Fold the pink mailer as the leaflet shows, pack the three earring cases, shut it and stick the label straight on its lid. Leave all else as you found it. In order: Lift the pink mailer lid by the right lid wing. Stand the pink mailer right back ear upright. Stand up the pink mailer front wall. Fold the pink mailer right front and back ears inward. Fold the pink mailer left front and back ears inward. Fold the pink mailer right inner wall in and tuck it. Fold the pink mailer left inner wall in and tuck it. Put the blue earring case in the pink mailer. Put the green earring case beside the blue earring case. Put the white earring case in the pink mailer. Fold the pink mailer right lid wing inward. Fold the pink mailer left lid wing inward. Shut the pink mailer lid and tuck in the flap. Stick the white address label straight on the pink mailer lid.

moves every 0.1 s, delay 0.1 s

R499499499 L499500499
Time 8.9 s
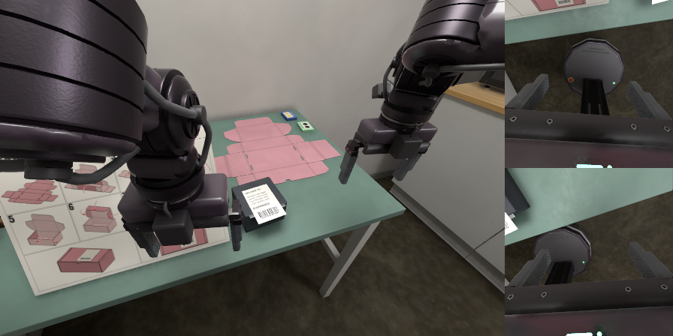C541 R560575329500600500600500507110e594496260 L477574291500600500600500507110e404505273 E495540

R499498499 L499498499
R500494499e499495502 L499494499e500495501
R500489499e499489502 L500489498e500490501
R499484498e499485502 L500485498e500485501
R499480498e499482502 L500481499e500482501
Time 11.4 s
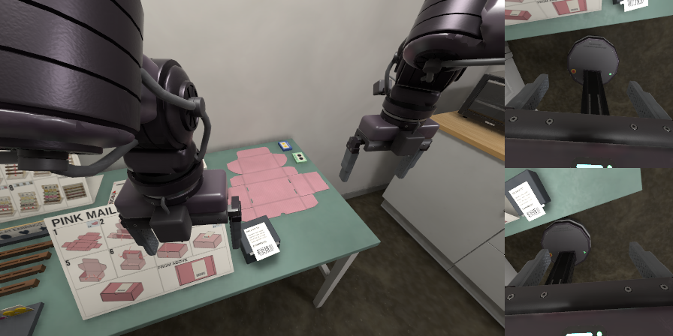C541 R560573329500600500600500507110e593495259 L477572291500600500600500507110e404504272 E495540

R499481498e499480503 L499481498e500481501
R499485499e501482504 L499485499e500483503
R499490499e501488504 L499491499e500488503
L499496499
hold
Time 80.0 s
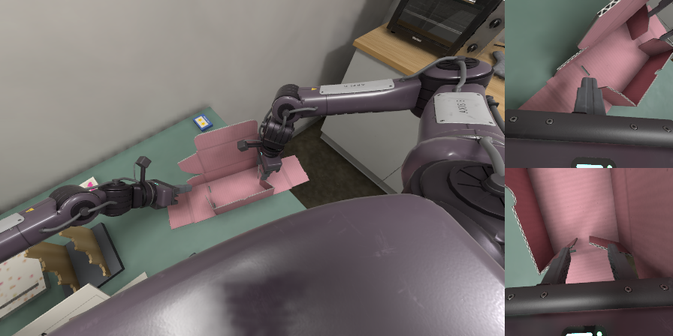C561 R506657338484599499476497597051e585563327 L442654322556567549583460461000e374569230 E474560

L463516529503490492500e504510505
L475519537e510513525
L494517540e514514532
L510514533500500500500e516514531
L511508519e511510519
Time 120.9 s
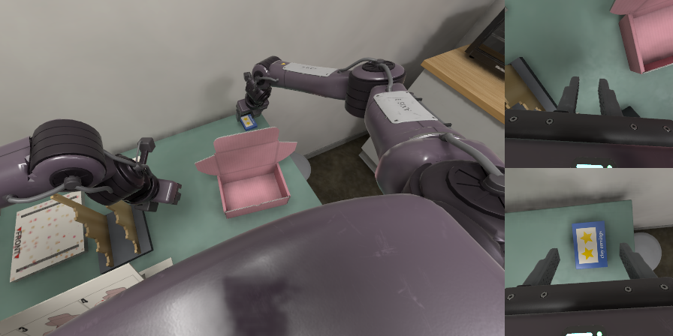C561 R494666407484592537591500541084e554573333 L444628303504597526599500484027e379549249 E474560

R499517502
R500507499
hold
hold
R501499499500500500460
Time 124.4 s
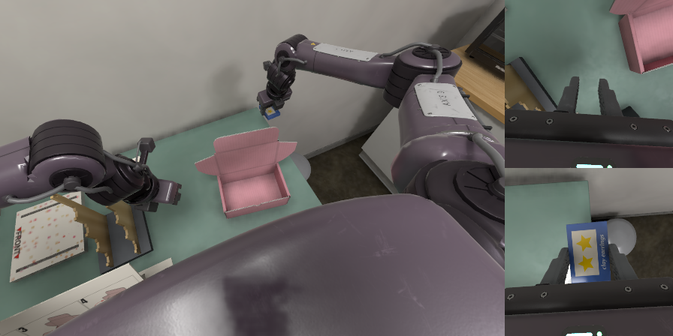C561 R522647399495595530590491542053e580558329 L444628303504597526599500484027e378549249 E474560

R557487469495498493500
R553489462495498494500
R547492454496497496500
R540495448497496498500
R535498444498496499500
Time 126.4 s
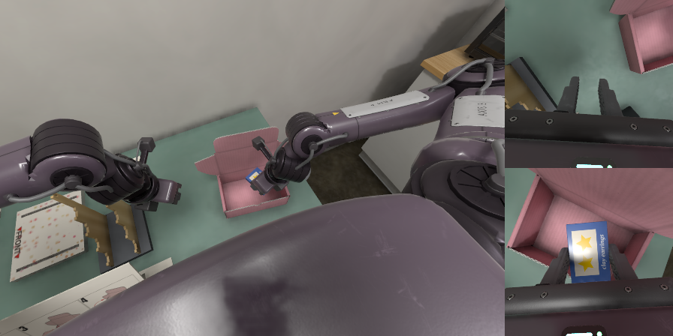C561 R499647321472592528570500571053e588562324 L444628303504597526599500484027e379549250 E474560

R501499498500499501500
R502499499
hold
hold
hold
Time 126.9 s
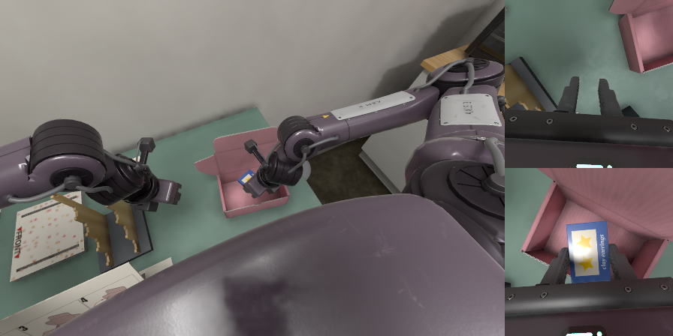C561 R498646321471591528570500572053e588562324 L444628304504596526599500484027e378549250 E474560

R499500500
hold
hold
hold
R499512503500508500500
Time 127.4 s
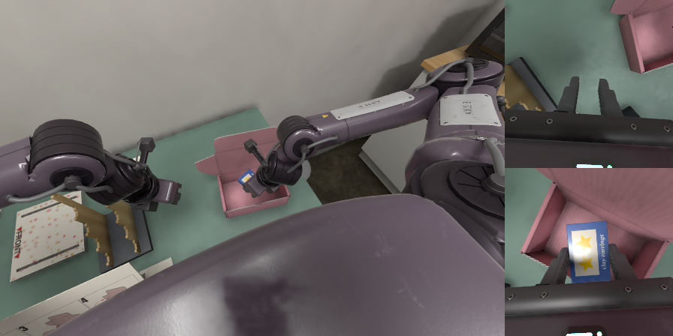C561 R498647321471591528570500572053e588562324 L444628303504597526599500484027e379549250 E474560

R498525506500516500500
R498528506501518500500
R498525505501517500500
R499523503500517500500
R499521502500517500500e477517505
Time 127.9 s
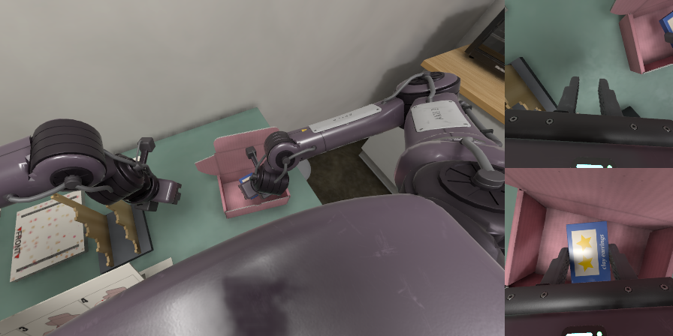C561 R497661324481591536589500546053e579572326 L444628303504597526599500484027e379549250 E474560

R500519502500516500500e479515503
R500518501500514500500
R500516500500510500500e491516496
R500514499500506500511e497516494
R501508499e501509495
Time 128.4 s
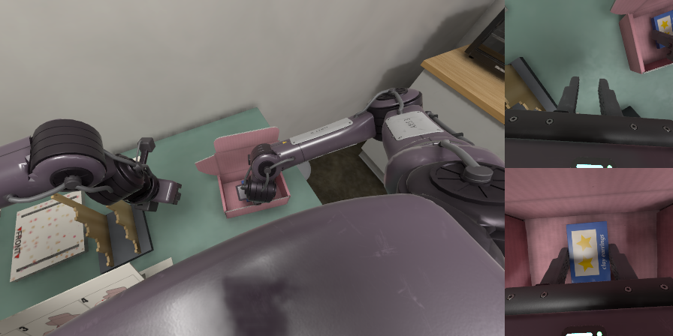C561 R497671325490592539597500524053e572581326 L444628303504597526599500484027e379549250 E474560

hold
hold
hold
hold
hold
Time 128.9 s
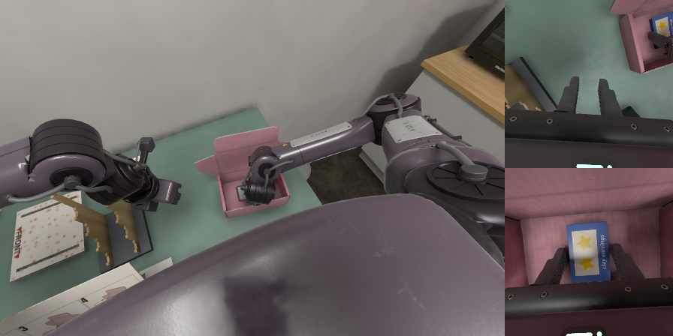C561 R497672325490591539597500524064e572581325 L444628303504597526599500484027e379549250 E474560

hold
hold
hold
R501499499
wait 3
R500485498500496500500
R500471497500491500500
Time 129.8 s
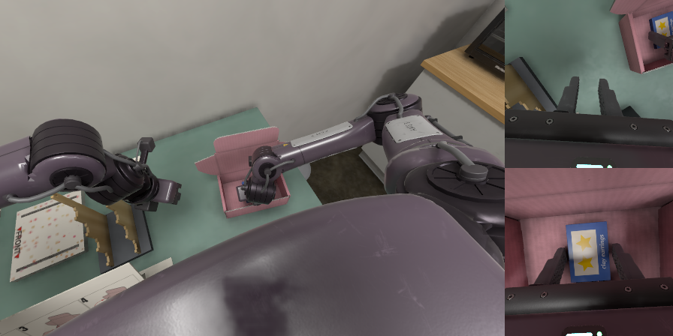C561 R497669325489591539596500527064e574580325 L444628303504597526599500484027e379549250 E474560

R501472496501488500500
R501480497501486500500
R501484497500485499500
R501484496500484500500
R501484495500484500500
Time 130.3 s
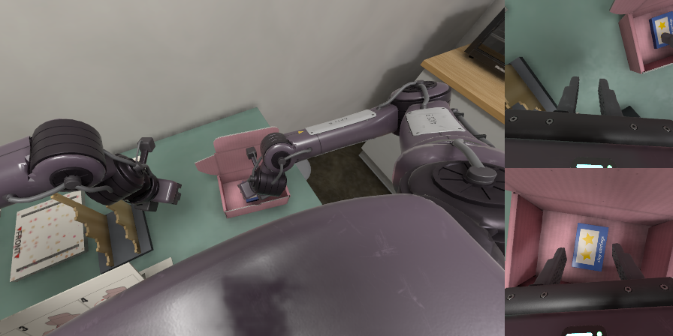C561 R498657324479591535586500552064e582572325 L444628303504596526599500484027e379549250 E474560

R501483494500485500500
R501482493500485500500e514484497
R506483495500485500504
R527486505499486499500
R548489517499487498508
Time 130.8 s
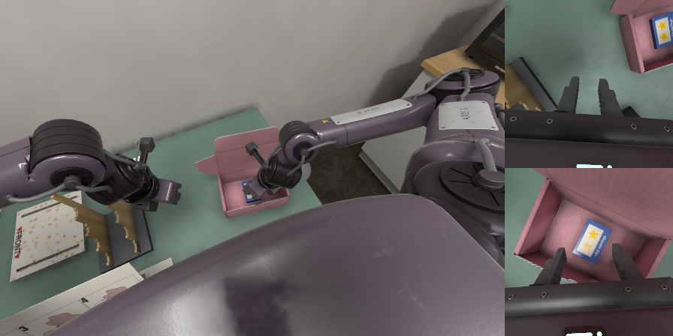C561 R503648323471592527567499574067e596562318 L444628303504597526599500484027e379549250 E474560

R558491522500487498500
R560492522500487498504
R559492523499487497500
R557491523499487497503
R557491523499487497500
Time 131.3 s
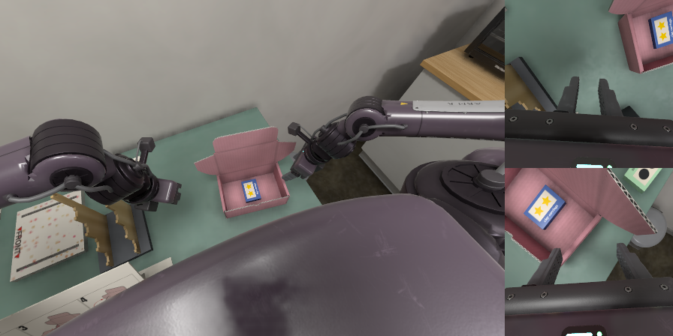C561 R535644336469593518547498588079e616547290 L444628304504596526599500484027e378549250 E474560

R556492524500486497507e508494476
R548493530500484496500
R534495537499481496505
R502501540499479495500
R471506541499480495505
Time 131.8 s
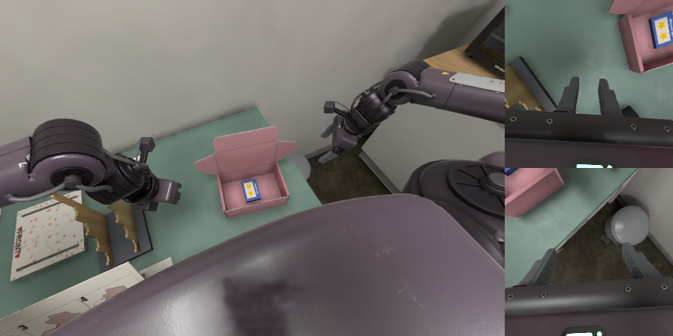C561 R555641355471595507515497599091e614548293 L444628304504596526599500484027e378549250 E474560

R453508538499482496500
R447508533500484496504
R446508530500486496500
R447507529500486497504e444512548
R447508530500485497500e436508544
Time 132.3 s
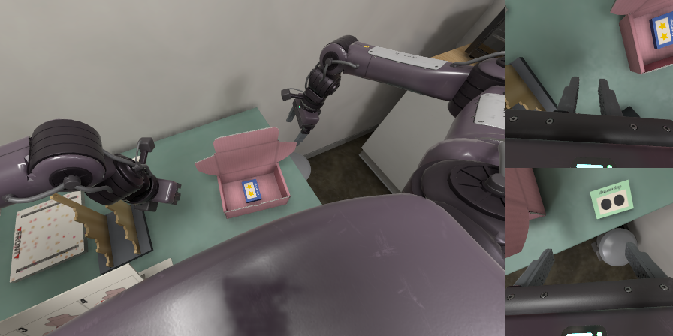C561 R528646374477597496483500599104e591558322 L444628303504597526599500484027e378549249 E474560

R451507529501486497500
R469504517501492498500
hold
hold
hold
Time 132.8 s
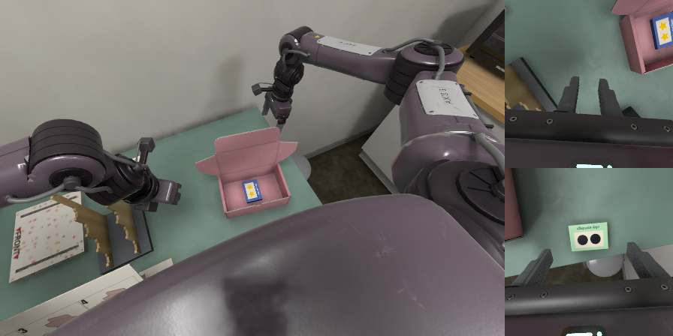C561 R515648382480598494470500595104e574560331 L444628303504597526599500484027e379549249 E474560

hold
hold
R497500500
hold
hold
